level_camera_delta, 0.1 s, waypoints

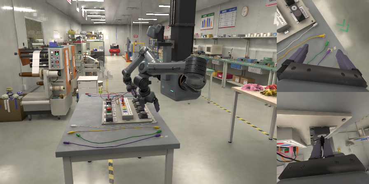R -26 518 1932, 39 59 -71, 88 -1 48, 13. L 76 408 1224, 28 87 41, 83 0 -56, 94. Base. Camera 1408, 0 24 97, 100 -1 0

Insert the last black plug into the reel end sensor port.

R502510498500500500487 L500500500500500500500 B500500500
